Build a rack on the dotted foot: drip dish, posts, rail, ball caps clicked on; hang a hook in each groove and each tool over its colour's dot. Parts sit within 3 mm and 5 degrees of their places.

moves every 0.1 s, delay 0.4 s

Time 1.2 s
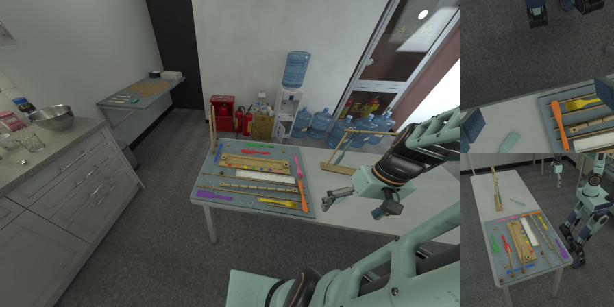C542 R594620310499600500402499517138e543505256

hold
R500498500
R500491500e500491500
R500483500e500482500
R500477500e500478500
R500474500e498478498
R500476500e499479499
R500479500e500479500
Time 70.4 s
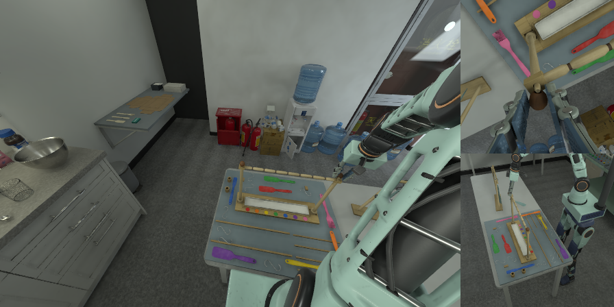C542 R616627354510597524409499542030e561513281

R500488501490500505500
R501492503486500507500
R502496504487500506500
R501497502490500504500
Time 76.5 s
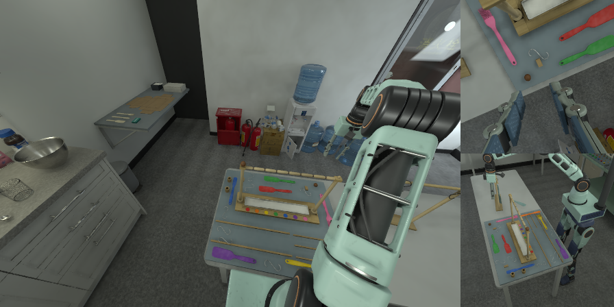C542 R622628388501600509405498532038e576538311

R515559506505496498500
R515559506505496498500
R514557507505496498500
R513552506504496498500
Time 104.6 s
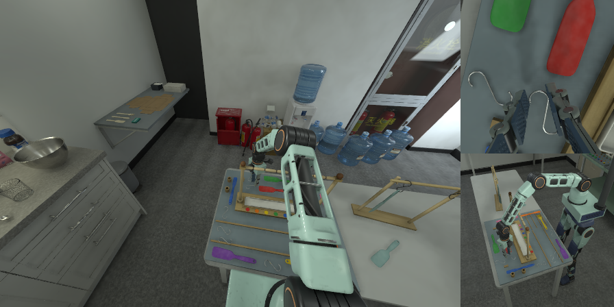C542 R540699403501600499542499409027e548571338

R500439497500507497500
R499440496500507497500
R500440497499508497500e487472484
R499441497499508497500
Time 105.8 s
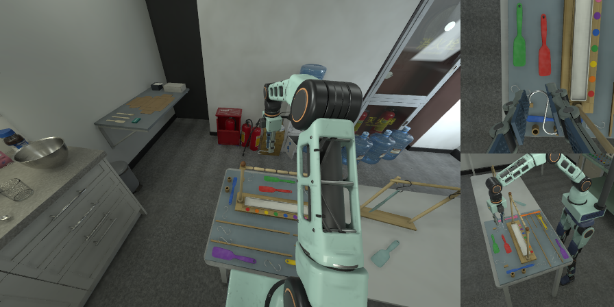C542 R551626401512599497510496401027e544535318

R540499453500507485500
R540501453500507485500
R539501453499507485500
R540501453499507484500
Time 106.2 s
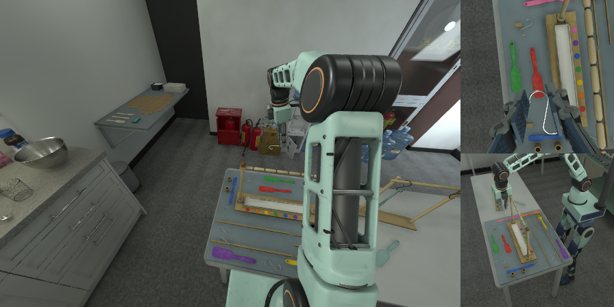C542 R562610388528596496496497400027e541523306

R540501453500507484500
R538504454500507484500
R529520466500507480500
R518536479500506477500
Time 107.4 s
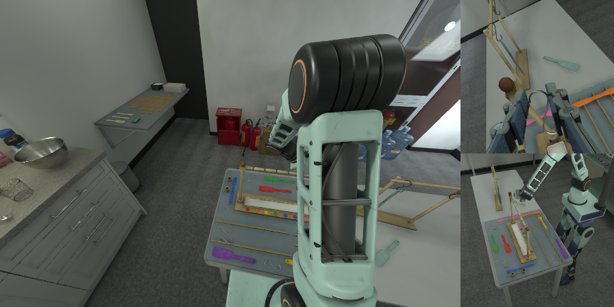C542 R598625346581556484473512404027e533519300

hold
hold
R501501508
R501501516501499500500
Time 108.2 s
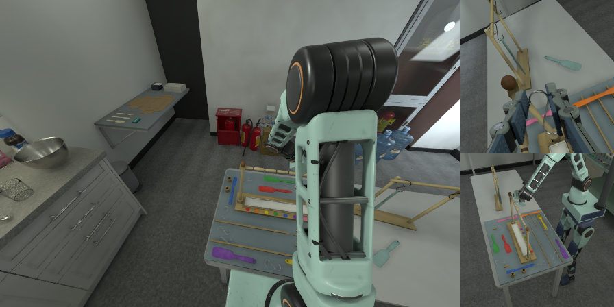C542 R598625348581556485473512404027e532520301

R502509508
R502509507
R501508505501499500500
R500507502500499500510
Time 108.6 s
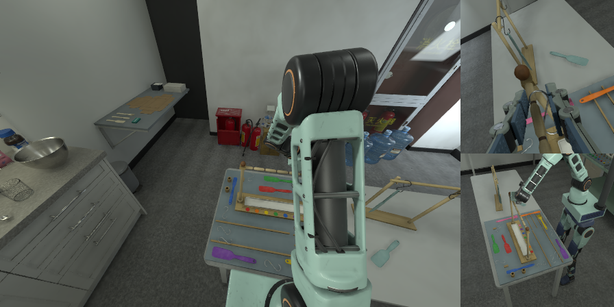C542 R598627354581557486474514404027e532523305

R500504500500500500500
hold
hold
hold
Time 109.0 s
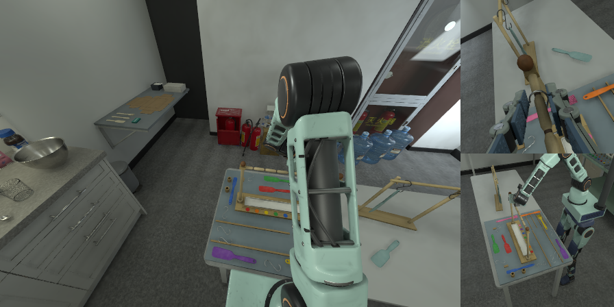C542 R599631357581557487474514404027e532526309

hold
hold
hold
hold
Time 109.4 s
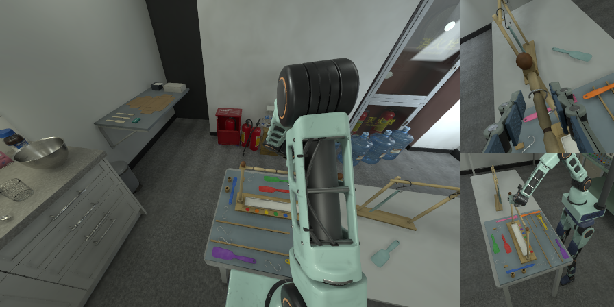C542 R599632357581556486474514404037e532526310

hold
hold
hold
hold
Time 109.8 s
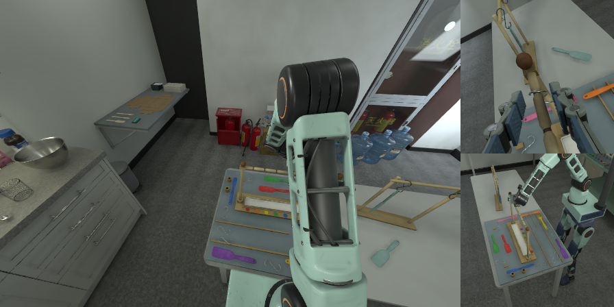C542 R599632357581557486474514404037e532526310

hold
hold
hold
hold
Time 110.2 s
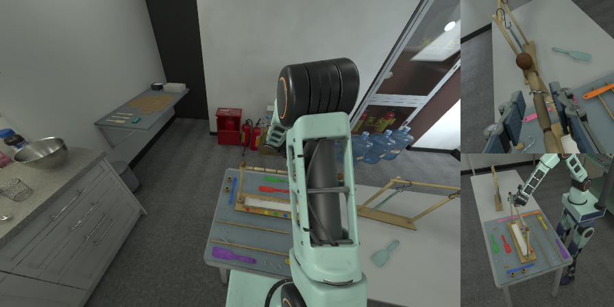C542 R599632357581557486474514404037e532526310

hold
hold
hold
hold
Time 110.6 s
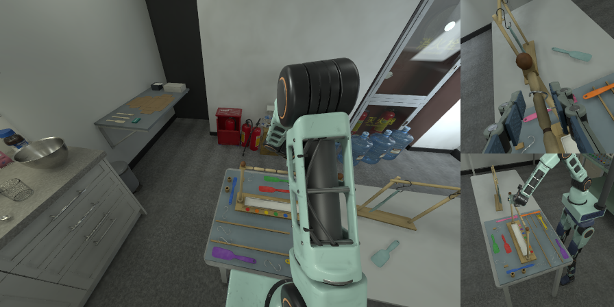C542 R599632357581557486474514404037e532526310

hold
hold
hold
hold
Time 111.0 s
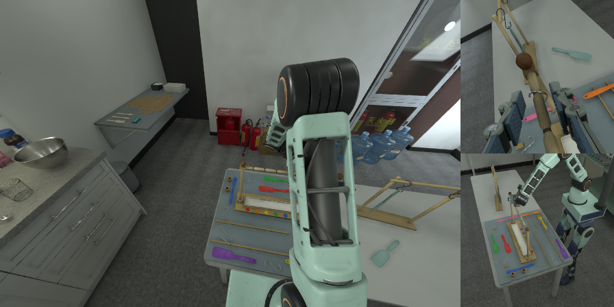C542 R599632357581557486474514404037e532526310

R492492501
R484483501
R480478495501500502500
R481478484501501504497
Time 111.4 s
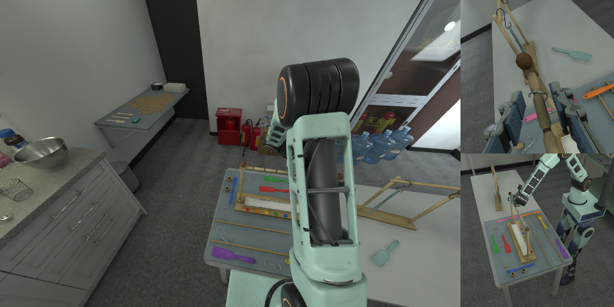C542 R599632357581557486474514404037e532526310

R481481468502501508500
R479489458503501511500
R470507466503502512500
R459525480502503513500
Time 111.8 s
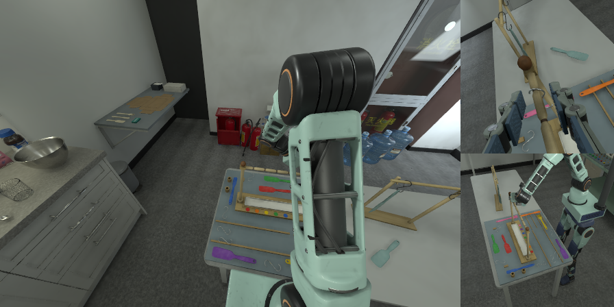C542 R591623354580559487474514405034e531520301

R453536491502503513500
R453538494502503512500
R454537494502503512500
R454538494502502512500
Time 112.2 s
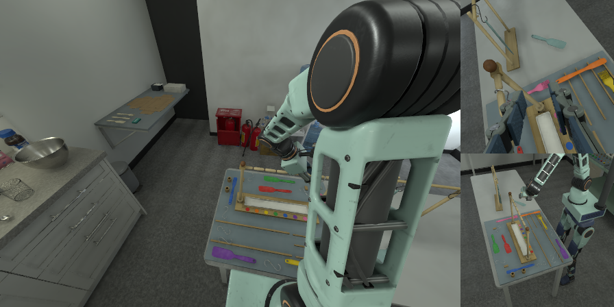C542 R581624341570571489470514406034e533512288

R454537495502502512500
R454537495503502512500
R454537495503502512500
R454537494502502513500
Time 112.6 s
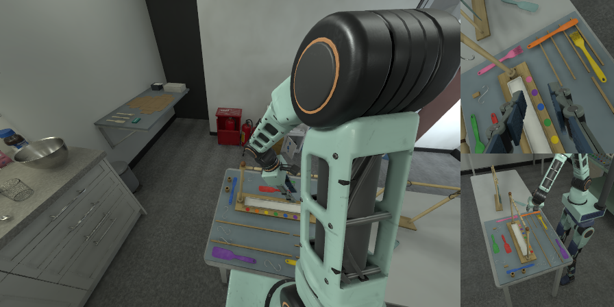C542 R560640337556582489464512407034e530514290

R455536495502502513500
R454537495503502512500
R454537495503502512500
R454537494503502512500
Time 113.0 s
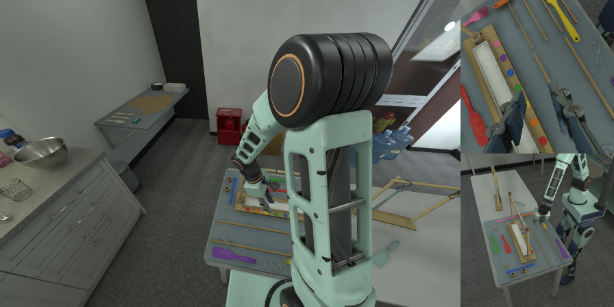C542 R540656335541591491460509409034e526518297

R454535495503502513500
R454535495503502513500
R457535496503502512500
R459532496502502511500
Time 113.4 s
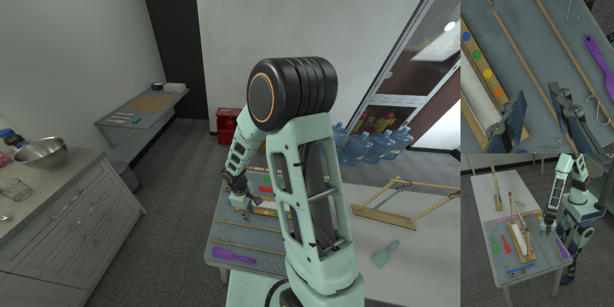C542 R520673332524597493456505411034e521524305

R468524496502502508500
R479516497502501506500
R490508499
hold
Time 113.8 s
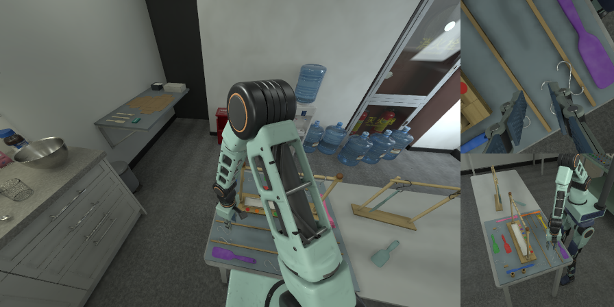C542 R500688330507600497452500412034e514534312

R500500501
hold
hold
hold
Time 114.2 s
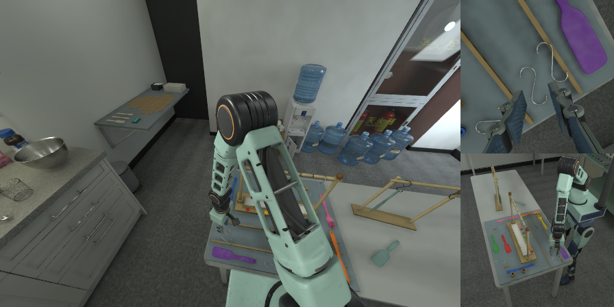C542 R492694329500600498451499413034e508540316

hold
R495511501
R490522502
R490524501500499500500
R493520501
R496515501
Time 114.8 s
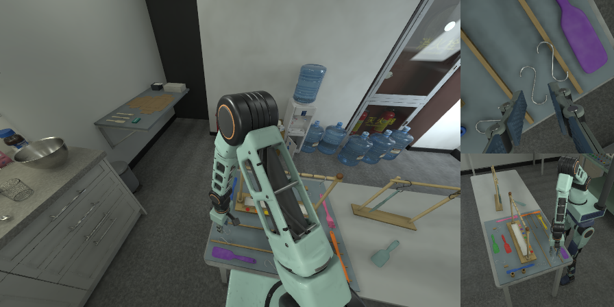C542 R492695330500600499451499413034e509540316

R498510500
R502501499
R507494498
R516494497
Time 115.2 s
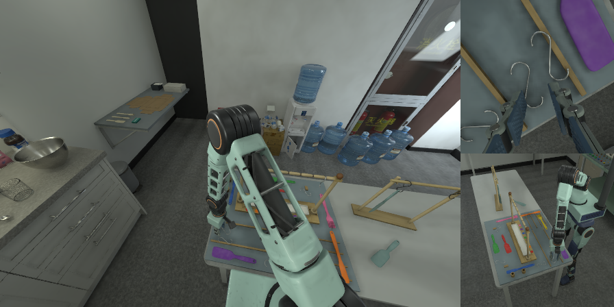C542 R488704330500600498452499412034e502548319

R524497496
R523501496
R518503496
R510505497
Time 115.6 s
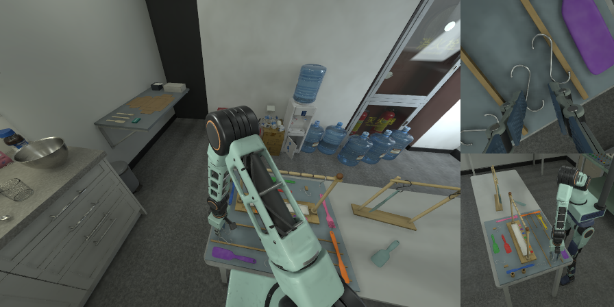C542 R490704330500600499452499412034e502549320

R503507500
R500509500
R500509500
R499508499499500500500
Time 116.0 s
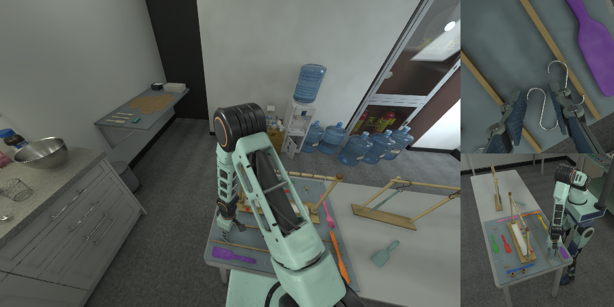C542 R499705328500600499452499412034e506548321

R499508499499500500490
R499508499499500500500
hold
hold
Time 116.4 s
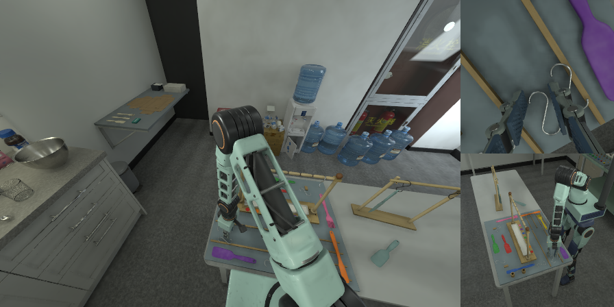C542 R499707329500600499452499412034e504550322

hold
hold
R499508498498500500496
R499508498498500500508
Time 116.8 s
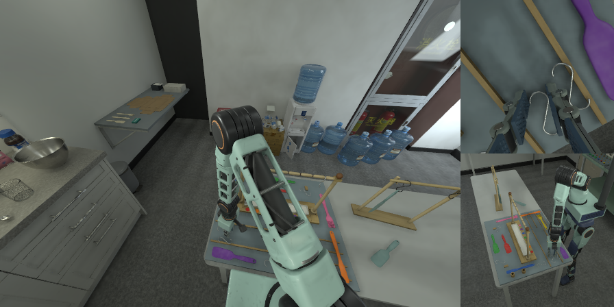C542 R500707329500600500452500412027e504550322

hold
hold
hold
hold
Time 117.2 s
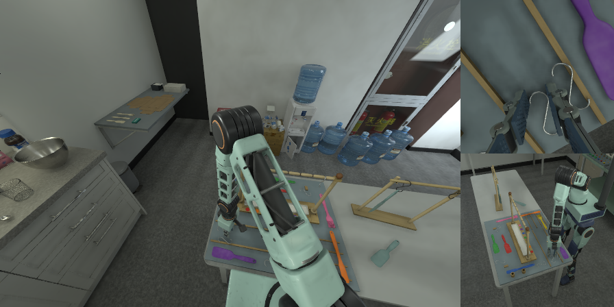C542 R499707329500600500452500412027e504550322

R499494498
R502480499
R513469503499499497500
R524466503498499493500
R533465505497498489500
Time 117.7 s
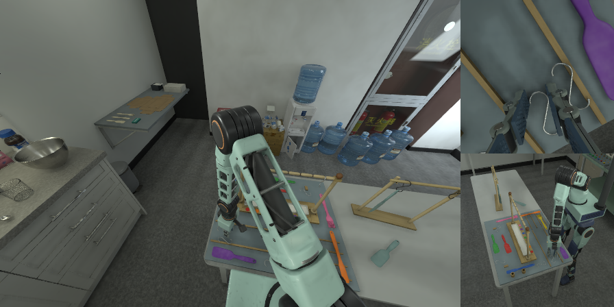C542 R500707329500600499452500412027e504550322

R541463507496498487500
R545461507496498486500
R546460507496498485500
R546461507496498485500
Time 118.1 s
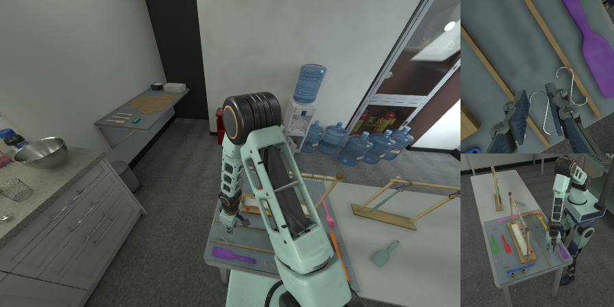C542 R505695329505600497452500412027e512539317

R545461508496497485500
R546461508496497485500
R546460508496498485500
R546461508497498486500
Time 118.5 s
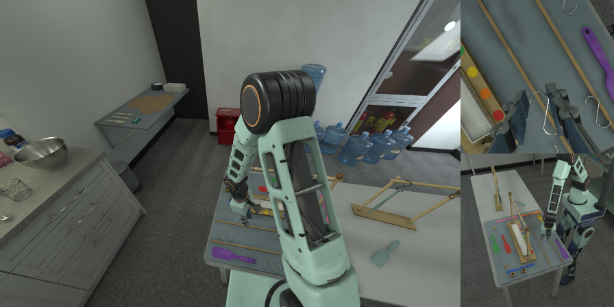C542 R524678332525597492456504410027e519529309

R545461508497497486500
R545460508496497485500
R545460508496498485500
R545461508497498485500
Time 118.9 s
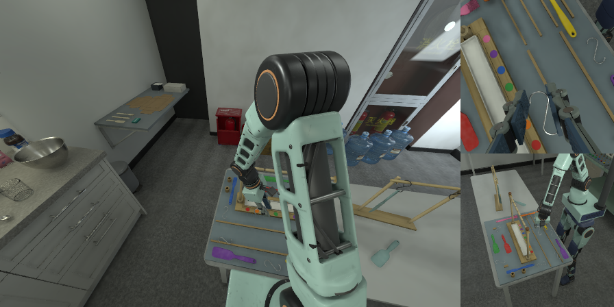C542 R544661335544589488460507408027e524522303

R544461508497497485500
R543462509496497485500
R539467513496498486500
R525480517497499489500
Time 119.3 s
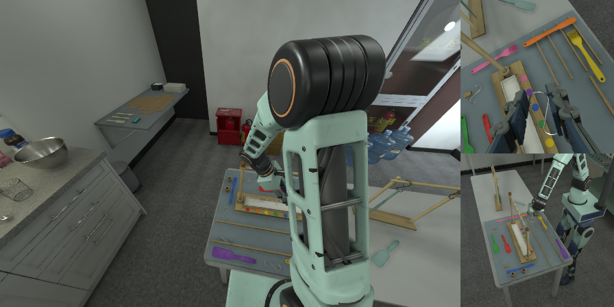C542 R564643338562577485465510407027e527519298

R511493520498499492500
R503499514
hold
hold
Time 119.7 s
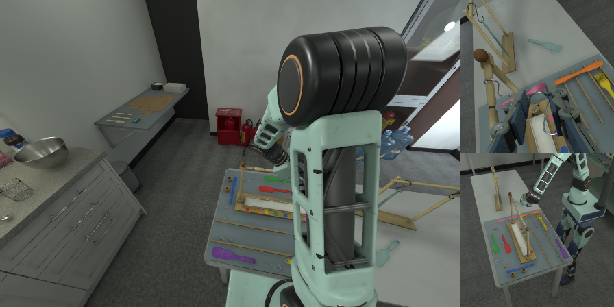C542 R582627343576562484471511405027e528518297

hold
hold
hold
hold
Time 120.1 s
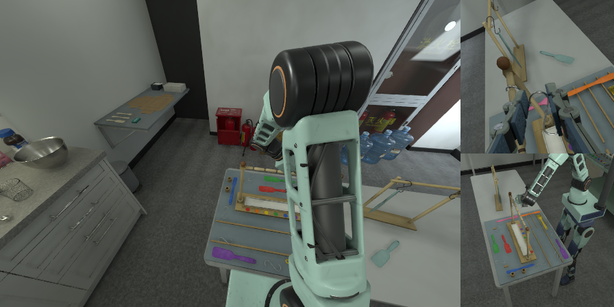C542 R585625348581556483472511405027e527521301

R501501508501499500500
R502501516502499500500
R503502518
R503503515502499499500
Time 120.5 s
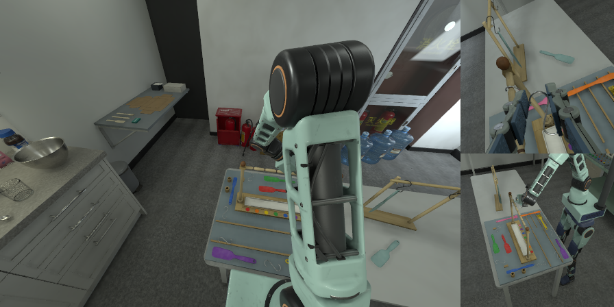C542 R585625348581557483473511405027e527521301

R502505512
R500508509
R501509508e495507508
R501509506
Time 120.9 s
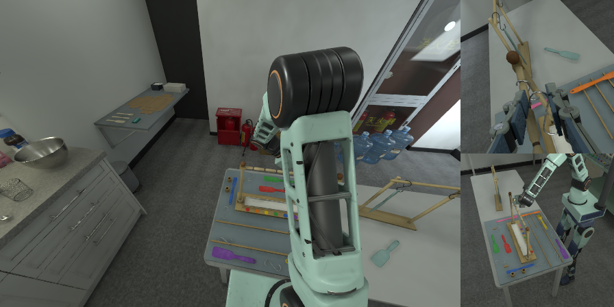C542 R586626354581557485473513405027e527523304

R500508504
R501507502500500501510
R501504501
R500501500500500500500
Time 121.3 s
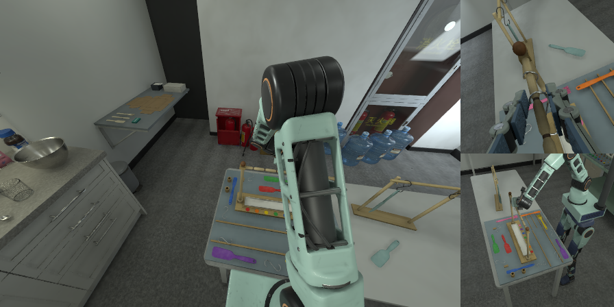C542 R586629358582556486474514405027e526526308

hold
hold
hold
hold
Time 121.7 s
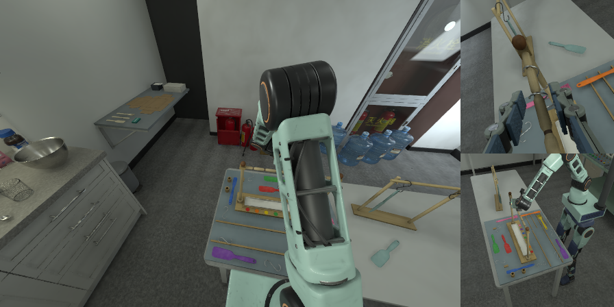C542 R587632359581557486474514405037e525528310

hold
hold
hold
hold
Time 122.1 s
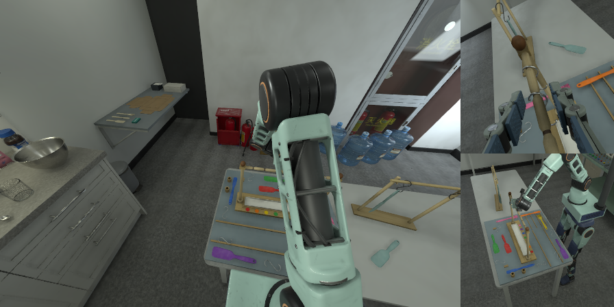C542 R587632359581557486474514405037e525528310

hold
hold
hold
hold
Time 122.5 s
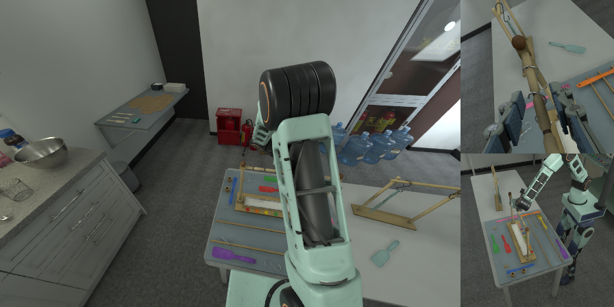C542 R587632359581557486474514405037e525528310

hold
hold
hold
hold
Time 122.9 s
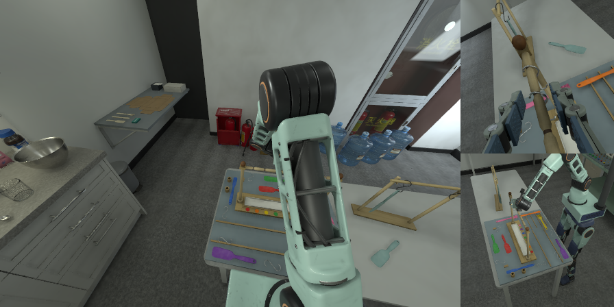C542 R587632359581557486474514405037e525528310

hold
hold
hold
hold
